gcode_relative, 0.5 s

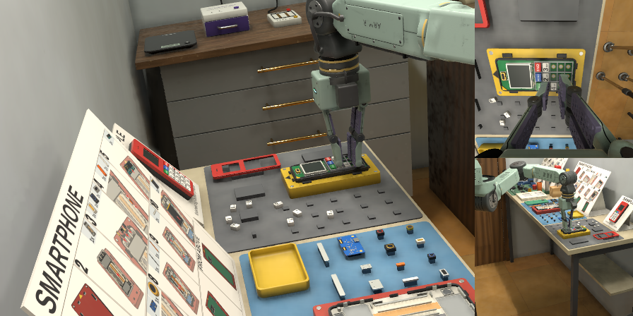R 640 -53 814, 0 0 -100, -100 -8 0, 15. Base. Camera 801 934 1259, 2 -92 -39, -99 4 -14

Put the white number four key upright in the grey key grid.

G91 G1 X2.2 Y1.7 Z6.5 A0.0 B0.0 C-0.5 S19.2
